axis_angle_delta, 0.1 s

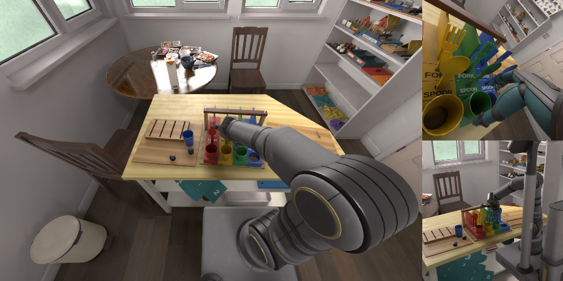R 400 25 120, 0 2 -100, 58 -81 -2, 68, tips 13 -1 105, 18 79 106, 3 80 105. Base. Head 0 52. Camera 15 159 644, 62 0 -78, 0 -100 0

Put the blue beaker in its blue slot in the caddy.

position: 0.3 0.9 5.8; rotation: -0.21 0.46 0.86 1.5; gripper: 6.8; thumb: 0.1 0.1 0.0; index: 0.0 0.0 0.0; middle: 0.0 0.0 0.0
